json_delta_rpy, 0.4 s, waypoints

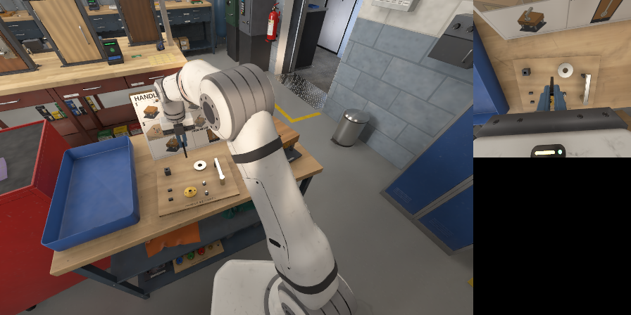R 546 378 172, 0 1 -100, 37 -93 -1, 7. Base. Camera 3 152 677, 68 2 -73, 3 -100 0

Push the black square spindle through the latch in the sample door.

{"arm": {"position": {"x": 44.2, "y": -147.2, "z": 29.3}, "rotation": {"roll": -0.3, "pitch": 0.1, "yaw": 5.5}, "grip": 0.00}}
